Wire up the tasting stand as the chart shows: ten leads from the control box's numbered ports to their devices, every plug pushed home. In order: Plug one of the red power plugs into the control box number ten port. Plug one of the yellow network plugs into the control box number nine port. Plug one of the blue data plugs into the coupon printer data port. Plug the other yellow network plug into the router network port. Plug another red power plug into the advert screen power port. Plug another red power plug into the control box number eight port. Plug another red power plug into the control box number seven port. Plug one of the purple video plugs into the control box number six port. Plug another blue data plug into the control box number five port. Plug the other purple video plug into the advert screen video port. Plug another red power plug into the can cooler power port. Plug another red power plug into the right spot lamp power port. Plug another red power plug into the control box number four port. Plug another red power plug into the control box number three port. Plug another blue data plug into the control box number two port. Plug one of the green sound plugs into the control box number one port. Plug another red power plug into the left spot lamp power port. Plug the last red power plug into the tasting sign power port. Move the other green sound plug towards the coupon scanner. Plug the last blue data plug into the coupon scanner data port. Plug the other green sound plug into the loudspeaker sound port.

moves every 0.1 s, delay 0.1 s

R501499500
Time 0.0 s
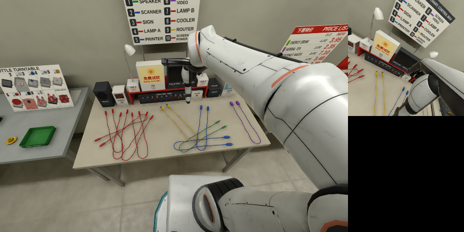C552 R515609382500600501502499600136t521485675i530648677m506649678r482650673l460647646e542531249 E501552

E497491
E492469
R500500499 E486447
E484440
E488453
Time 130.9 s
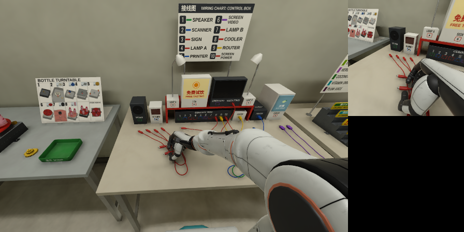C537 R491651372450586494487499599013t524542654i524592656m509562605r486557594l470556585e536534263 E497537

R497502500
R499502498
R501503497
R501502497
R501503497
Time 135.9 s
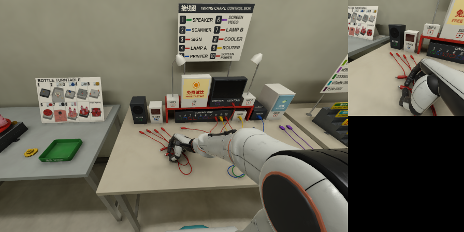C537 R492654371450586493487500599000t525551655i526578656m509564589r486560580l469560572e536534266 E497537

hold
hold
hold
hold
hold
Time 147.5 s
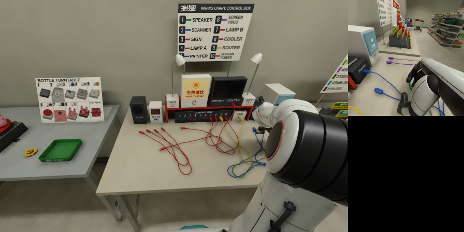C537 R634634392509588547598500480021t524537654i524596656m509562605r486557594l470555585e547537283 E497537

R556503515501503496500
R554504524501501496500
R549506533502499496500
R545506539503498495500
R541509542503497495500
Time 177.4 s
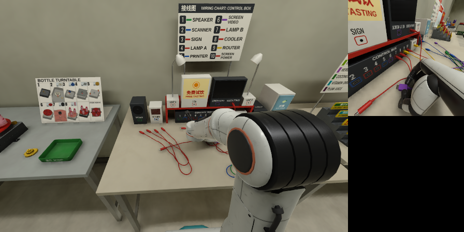C537 R541654411483585549594499534005t525546654i526583656m509562594r486558584l470558576e533537286 E497537

R507472503505507499500t500507497i501493497
R514472508504514497500t500506498i501494498m500502498r499501497
R519483513501518497500t500507498i501493497m500502499r500502499
R522495518498520498500t500508497i501492496r500502499
R521502524498521499500t500509497i501491496r500502499
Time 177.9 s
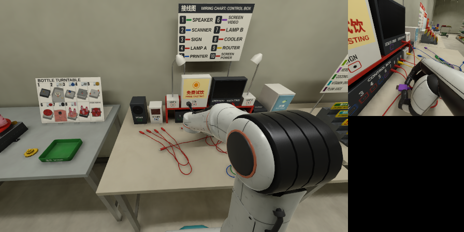C537 R548642415495582557598495517007t525545655i526583657m509564589r486559580l469559573e533537285 E497537

R515505529498520499500t501511496i502490495
R507508529498516499500i502489495
R501508526499511500500t500513495i502488494
R499504515501506500500t501512495
R500500505
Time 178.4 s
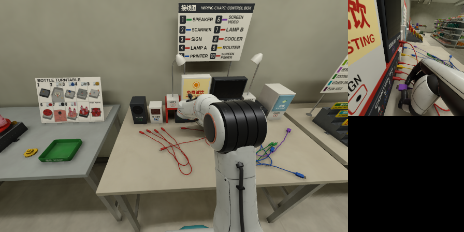C537 R555645430513584552599494484006t525546655i525583657m509564589r486561579l469559572e529546307 E497537

hold
Rt500509497i501491496
R500500500501499500500t500507497i501493497m500500499l500500499
R501500502503498498500t500508497i501492496
R502500503506497497500
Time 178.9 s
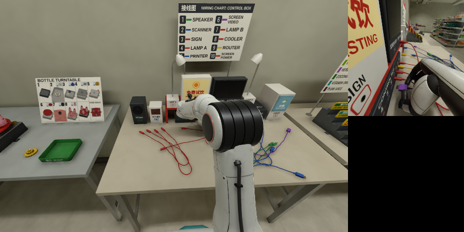C537 R555645430514584553599494484007t525546655i525583657m509564589r486561579l469559572e529547309 E497537

R502501504507496497500i502491496
R501501503507496497500
R500501502m500500501
R500499500502499499500t501511496i502490495l501500501
Rt500510496l501500500
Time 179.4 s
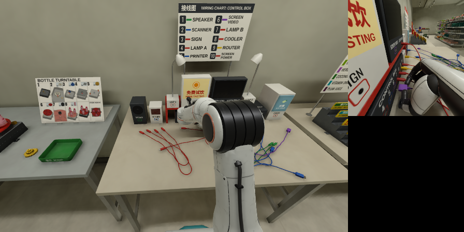C537 R555645433514577562599491489007t525546655i526583657m509564589r486561579l469559572e529547308 E497537

Rt500509497i501491496
Rt501510496
Rt501510496i501490495
hold
hold
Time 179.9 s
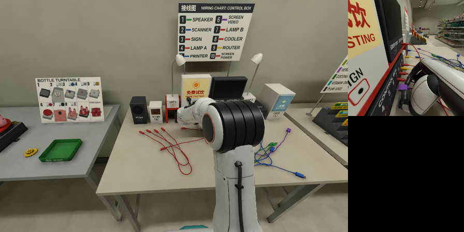C537 R555645433514577563599490490007t525546655i525583657m509564589r486561579l469559572e529546308 E497537

hold
hold
R500500501500502500500t501512495i502488494
R499500503500503501500
R499500504
R500498504
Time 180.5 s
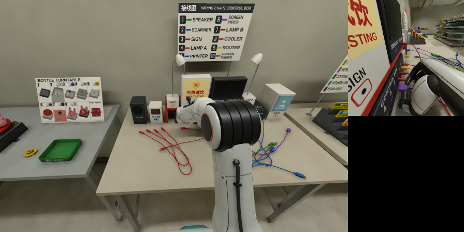C537 R555645434515577562599491487006t525546655i525582657m509564589r486561579l469559572e528547309 E497537

R501499504
R501500504
Rt502515494i503486493
Rt502517493i503484492
Rt502519492i503482491
Rt503522490i504480489
Rt503525488i505477487
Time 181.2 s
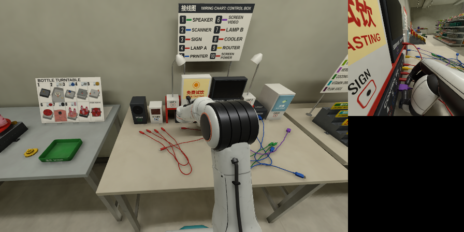C537 R555645436515577562599491487006t524546655i525582656m509564589r486561579l469559572e528548311 E497537

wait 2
R500500503
R500499504500500501500
R499499506
R499500508500500501500
R499500510
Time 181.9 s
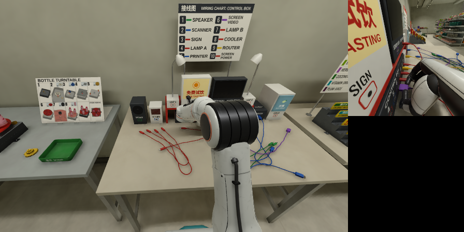C537 R555645436515577562599492487006t523546654i526582656m509564589r486561579l469559572e528548311 E497537

R499500511
R499500512
R499500514
hold
hold
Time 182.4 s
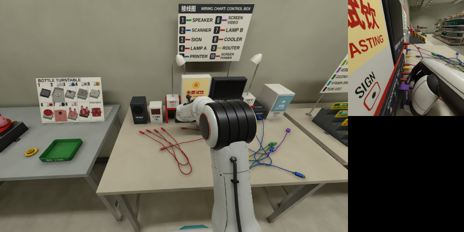C537 R555645438515577562599492486005t520548653i525583657m509564589r486561579l469559572e528549313 E497537

hold
hold
R500501504500500500500t507520492i505478488
R500501498t507519493i504480489
R500501493t506518493i504481490
R500499489t505517493i504482490
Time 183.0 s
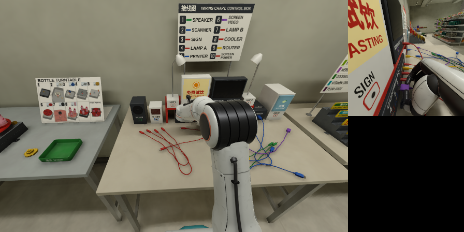C537 R555645437515576563599493485005t521547654i525583657m509564589r486561579l469559572e528549311 E497537

R500499486t504515494i503484492m500500499
R498498485499499500500t503512495i500487493
R491499484497493501500t503511496i500488494
R484500483496486502500t503509497i501490495
R480501483496482502500t502508497i502491496
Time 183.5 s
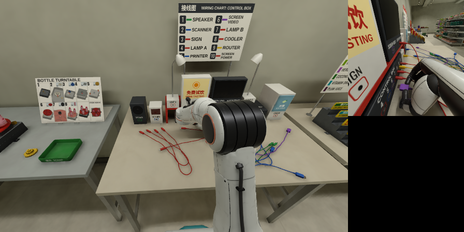C537 R552645430512578562599493490006t523547654i525583657m509564588r486561579l469559572e528545305 E497537

R479502483495481502500t502510496i502489495
R480501483495481502500t502512496i502488494
R480500483495482502500t502513495i502486493
R480501483495482502500t502514494i502485492m500500501
R481501485495482502500t503516494i503484492
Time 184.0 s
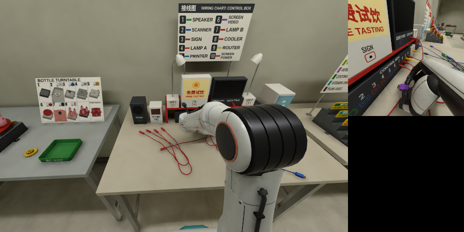C537 R540647421490583555597496525006t524547654i526583657m509564588r486561579l469559572e531539291 E497537

R487504489497489502500
R494506493
R496508495t502514494i502486492
R497508496t502509497i502490495m500500499
R497508495t501507497i501491496
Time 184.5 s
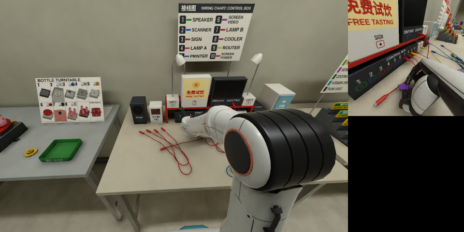C537 R533650415480585548591499540005t524547654i526582657m509564589r486561579l469559572e532537286 E497537

R498507495
R499504497
hold
hold
hold
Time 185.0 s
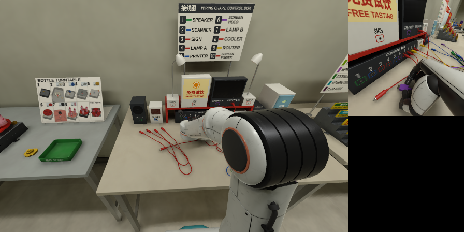C537 R532653413480585548591499540006t523546654i525582657m509564588r486561579l469559572e532537287 E497537

hold
Rm500500501
Rt501506498i501494497m500499502r500500501l500500502
Rt501500499i500503498m500499508r500496504l501498505
Rt501493500i499511499m500496512r500495509l501497510
Rt500491501i498513499m500498511r500498508l501498506
Rt500492501i499511500m499500509r500500505
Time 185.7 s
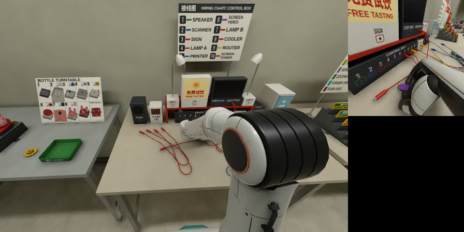C537 R532653414480585548591499540012t524542654i525590656m509561599r486557586l469556579e532537287 E497537

Ri500504500r500500503l500500502
Rr500500503
Ri500499500m500500501r500500503l500500502
Rr500500503l501500502
Rr500500503
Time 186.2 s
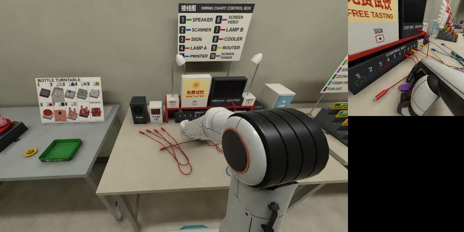C537 R532653414480585548591499540022t524536655i524596656m509562605r486557592l469556582e532537287 E497537

Rl501499502
hold
R500495496
R500488491
R500488490
hold
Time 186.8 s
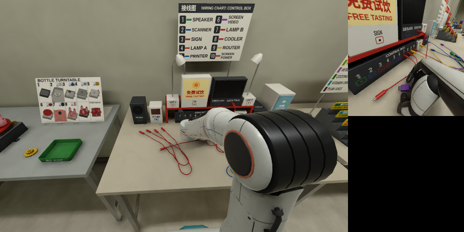C537 R532652412480585548592499540022t524536655i524596656m509562605r486557594l470555585e532537284 E497537

hold
hold
R500498500500498500500
R502496500500492500500
R505495500500488500500
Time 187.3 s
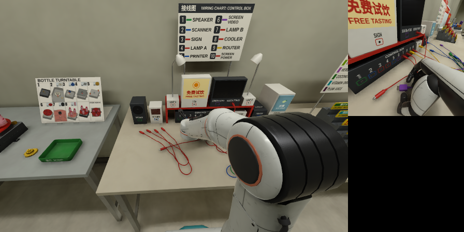C537 R531650411480585548591499541022t524536655i524596656m509562605r486557594l470555585e533536282 E497537

R505496499500491500500
hold
hold
hold
hold
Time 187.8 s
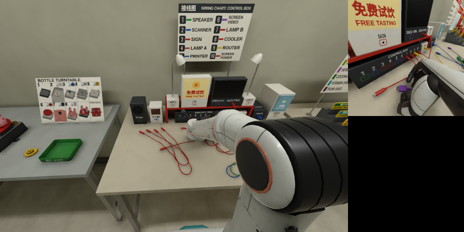C537 R532649411474585545585499552022t524536655i524596656m509562605r486557594l470555585e534536279 E497537

R501500501
R502502502
R503502502
R503502501
R503502501
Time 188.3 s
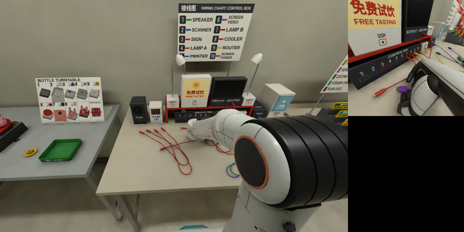C537 R533649411474585545585499552022t524536655i524596656m509562605r486557594l470555585e534536280 E497537

R502503502
R502503501
R501502500
R501502499
R500503499
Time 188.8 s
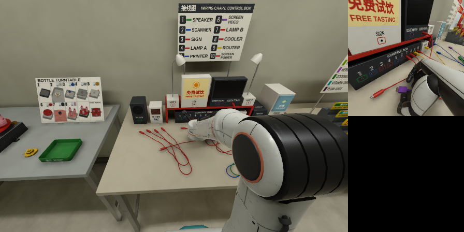C537 R534651412474585545585499552022t524536655i524596656m509562605r486557594l470555585e534536282 E497537

R500504499
R500503500
R501503500
R501503499
R501503499
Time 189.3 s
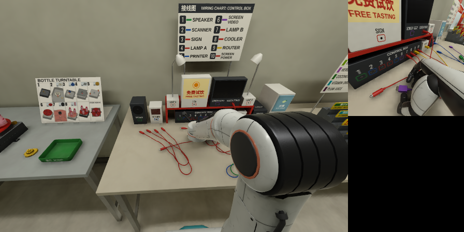C537 R534653412474585545585499552022t524536655i524596656m509562605r486557594l470555585e534537284 E497537

R500503500
R500499499t500501500
hold
hold
hold
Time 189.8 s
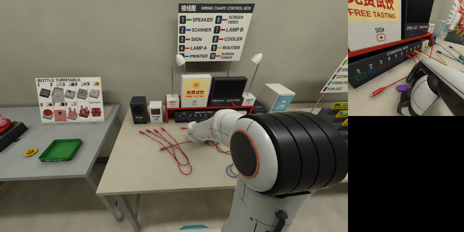C537 R534654412474586545585499552021t524537655i524596656m509562605r486557594l470555585e534537284 E497537

hold
Rr499500499
Rt500502500i500498500
R500500500t500505500i500495500
R500501500r501500500
Ri500495500
Rt500502500i501495500
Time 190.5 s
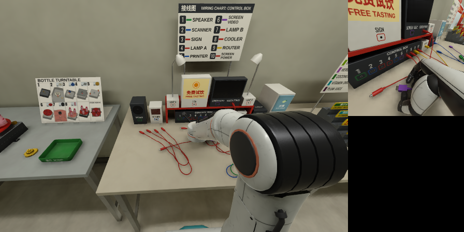C537 R534654412474586545585499552014t524541655i524592656m509562605r486557594l470555585e534537284 E497537

Ri501495500
Rt500502500i501495500
Rt500503500i500495500
Rt500503500i500495500
Rt499504500i500495500
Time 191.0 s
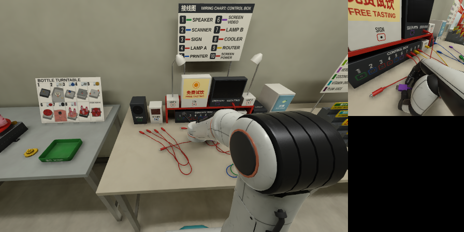C537 R534654412474586545585498552008t525544655i525585657m509561605r486557594l470555585e534537284 E497537

Rt500502499i501497499
Rt500507497i501493496m500500496r500501497l500501497
Rt501511495i502488494r500500496l501500496
Rt501512495m500500495r500500496l501501496
Rm500500495r500500496l501501496
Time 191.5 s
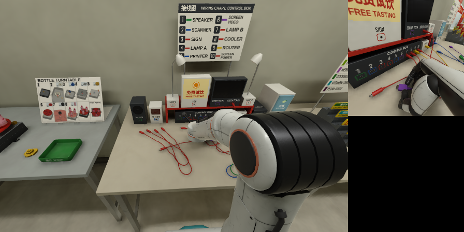C537 R534654412474586545585498552005t525546654i526583656m509562602r486557591l470556582e534537284 E497537

Ri502489495r500500496
Rm500500496r500500496l500501497
R500498499m500500496r500501496l500501497
R501487499503501501500
R504475500505503500500m500500496r500501496l500501497
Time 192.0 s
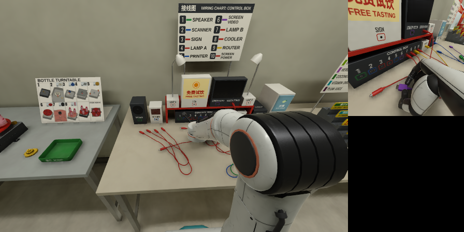C537 R534654412474586545585499552005t525546654i525583656m509562595r486558586l470558577e534537284 E497537

R513472503505510499500t500508497i501492496m500500496r499501496l500501497
R523476506504519498500t500507497i501493497m500501496r499501496l500501497
R530486509502523498500t500508497i501492497m500502498r499501497l500501498
R532496512501524499500t501510497i502491496m500502499r500502498
R530503518500525499500t501511496i502489495
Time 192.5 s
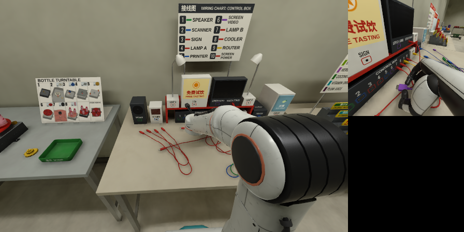C537 R543642415488582556595494530006t525546654i525583657m509563590r486559580l469559573e534536282 E497537

R524506524499525499500t501512495i502488494
R513508529500520499500
R505509530500515500500
R501506519501509500500
hold
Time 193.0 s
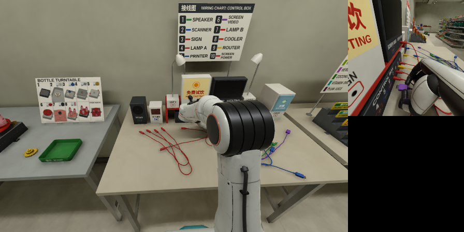C537 R555645430510582556599494490006t525546655i525583657m509564589r486560579l469560572e530544304 E497537

hold
Rt501508497i502492496m500500499
Rt500505498i501494498r499501499
R501499500t500506498i501493497m501500500r499501500
R501499503t501510496i502490495m500500501
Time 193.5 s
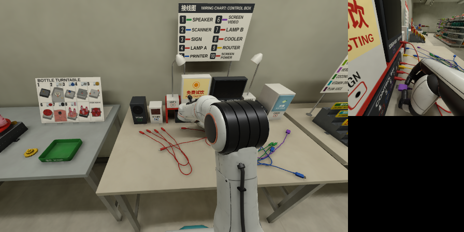C537 R555645430511582556599494489007t525546655i526583657m509564588r486561579l469560572e529545306 E497537

R500499506t501511496i502489495
R500499507499500499500
R500499506
R500499506
R500499505
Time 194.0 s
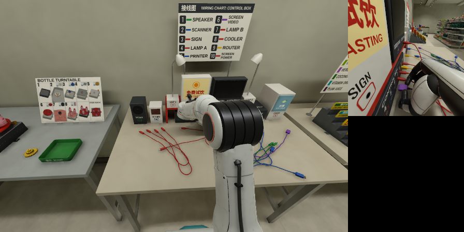C537 R555645433512582556599493489006t525546655i525583657m509564589r485561579l469560572e529547309 E497537

R500499504
R500499504
Rt502513495i503487494
Rt502515493i503485492
Rt502518493i503483491
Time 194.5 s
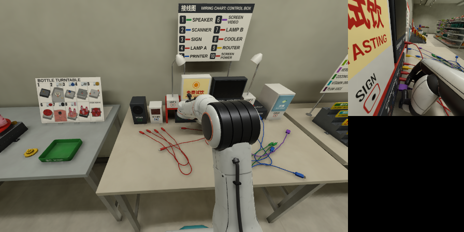C537 R555645435512582556599493489006t524546655i526583657m509564589r485561579l469560572e529548311 E497537

Rt503520491i503481489
Rt504523489i505477487
Rt504524489
hold
R500499503500501500500m500500499
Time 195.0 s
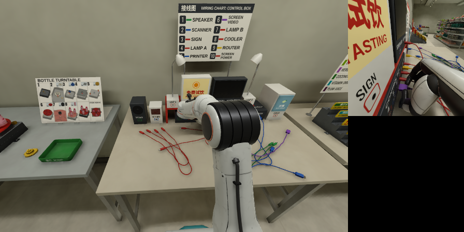C537 R555645435512582556599493489006t524547654i525583657m509564589r485561579l469560572e529548311 E497537

R500499504
R499499505500501500500
R499499507500502500500
R498499509
R498500511500501500500
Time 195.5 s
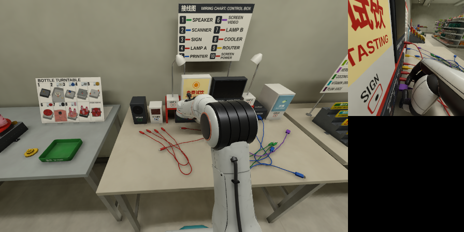C537 R555645436514582555599493486005t523547654i525583657m509564589r485561579l469560572e528549312 E497537

R499500512
R499500513
hold
hold
hold
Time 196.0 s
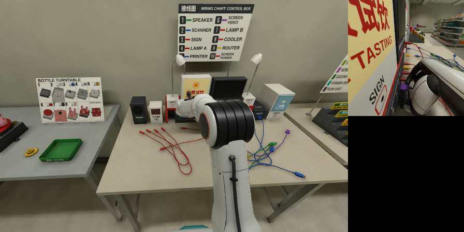C537 R554644438514582555599494484005t520548653i525584657m509564589r485561579l469560572e528550314 E497537

hold
R500501508
hold
R501502508
hold
R501502509
hold
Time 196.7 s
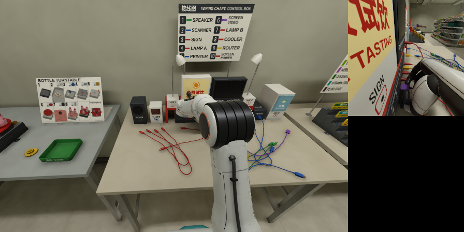C537 R555645438514582556599494485005t520548653i525584657m509564589r485561579l469560572e528550314 E497537

R501502510
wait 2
R501502509
R501502508t507521491i505477487
R501501505
R501500502t506520492i504479488
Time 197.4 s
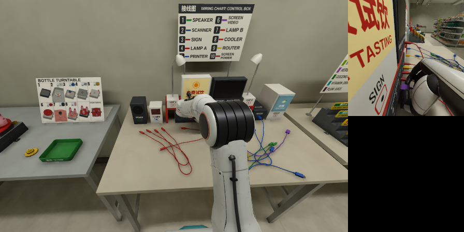C537 R555645438514582556599494485005t520548653i525584657m509564589r485561579l469560572e528550314 E497537

R501500499
R500499496
R500498494t504519491i496481489
R499498491i494482490
R500498487t505518492i493484491
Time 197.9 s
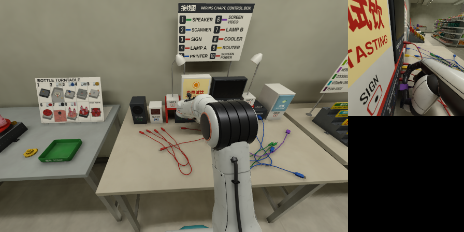C537 R555645435514582556599493485004t521548654i536581657m509564589r485561579l469560572e528549311 E497537

R500497488t504514494i492487493m500501499r500501499l500500499
R500498493t504509497i496489495r500501498
Rr500501499
Rl501500500
Rm500499501l501500501
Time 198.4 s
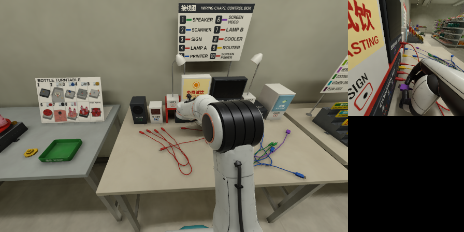C537 R554644431514582555599493485006t523547655i526583658m509565588r486562578l468560571e528547308 E497537

hold
R501499500501497501500
R502500503503493502500
R504500504504490503500t502511495i502488494r500499500
R504499504505488503500t502513494i502486493
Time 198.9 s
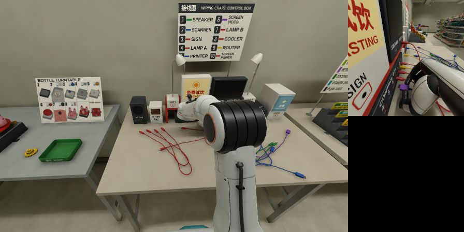C537 R554645432510581557599494490006t523547655i526583658m509564589r486562579l468560572e529546307 E497537

R503499503504490502500t503515494i503485492
Rt503517493i503483491
Rt504519492i504481490
Rt503518492i503482490
Rt503514495i502486493m500501499r500501499l500500499
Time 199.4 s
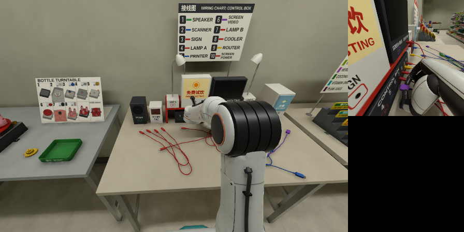C537 R555645434500579562600497503005t523547655i526583658m509564589r486561579l468560572e532544303 E497537

Rt503510496i500490495
Ri502490495l501500500
Rm500499501
hold
R500499500t503512495i502488494
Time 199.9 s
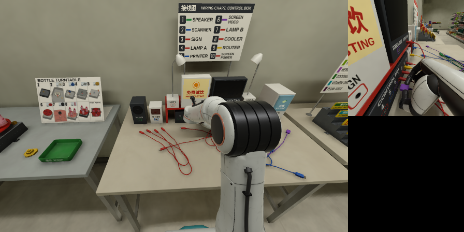C537 R555645434500579562600497503006t523546655i526583658m509565588r486562579l469560571e532544303 E497537

R500499503
R500499505
R500499505t502513495
R500499505t502514494i502487493
R500500505t503516493i503485491r500500501
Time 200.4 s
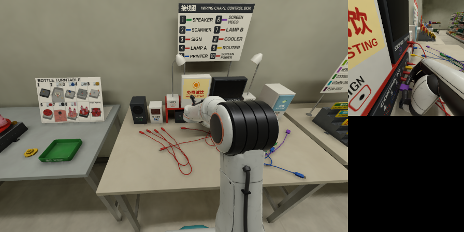C537 R555644436500579562600497503006t523546655i525582658m509564589r486562579l469560571e532544305 E497537

Rt504519492i504483490
R500500503t504521491i504481489
Rt505523490i504478488
Rt505525489i503476486
hold
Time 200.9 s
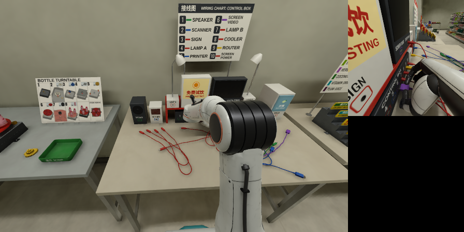C537 R555644436501579562600497502005t522547654i528582657m509564589r486562579l469560572e532545305 E497537

hold
R500500499
R500500495t506522490i505478488
R500499491500500501500t505521491i504480489
R501498488t504517493i503483491m500501499r499500499
